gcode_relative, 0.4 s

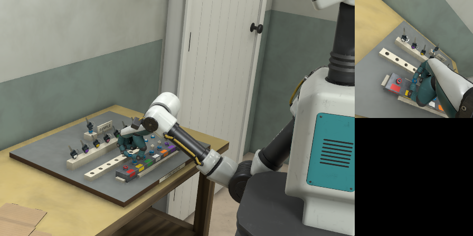R 542 -286 66, 0 0 -100, 93 -36 0, 3, tips 17 32 106, 18 58 108, 6 43 67, -10 41 60, -22 41 54. Base. Camera 79 1024 773, 23 -90 -38, -96 -28 9

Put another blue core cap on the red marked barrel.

G91 G1 X-1.1 Y24.6 Z-9.1 A0.0 B0.0 C0.0 S1.1
